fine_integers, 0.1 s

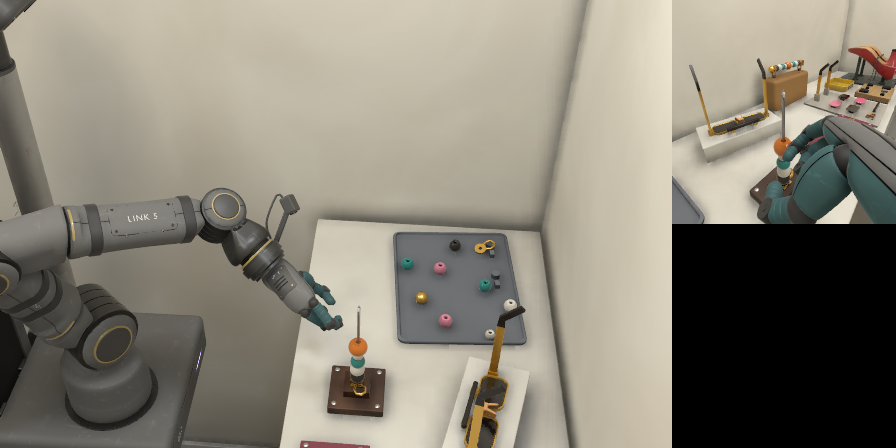R 430 -18 938, 68 21 -71, 32 -95 3, 15, tips 14 20 91, 15 59 92, 6 37 62. Base. Camera 489 -868 1824, -6 76 -65, 100 7 0
42978,-1756,93771,-27755,-4678,-11574,1514,1367,1977,9082,1452,5850,9221,556,3652,6197,0,0,0

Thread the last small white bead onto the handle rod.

48589,1085,91529,-28184,-4098,-11724,1507,1366,1991,9091,1453,5805,9226,557,3654,6210,4,6,-5
